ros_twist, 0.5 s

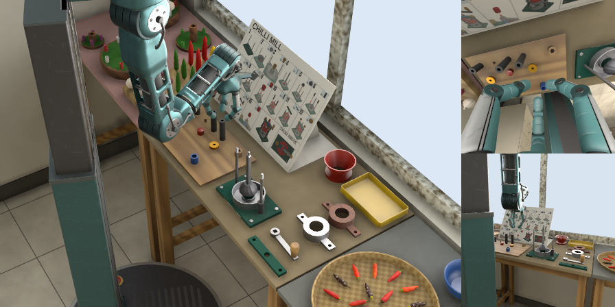R 296 250 158, -12 -4 -99, -32 -95 8, 30, tips 0 -24 152, 20 12 152, -20 12 153. Base. Camera 38 -1448 1590, 12 72 -68, 99 -17 0

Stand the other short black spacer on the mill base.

twist: {linear: {x: -0.056, y: 0.222, z: -0.074}, angular: {x: -0.22, y: -0.07, z: 0.19}}
gripper: {position: 0.030}
thumb: {thumb_x: 0.000, thumb_y: 0.000, thumb_z: 0.000}
index: {index_x: 0.000, index_y: 0.000, index_z: 0.000}
middle: {middle_x: 0.000, middle_y: 0.000, middle_z: 0.000}
cmd_vel: {linear: {x: 0.000, y: 0.000}, angular: {z: 0.000}}
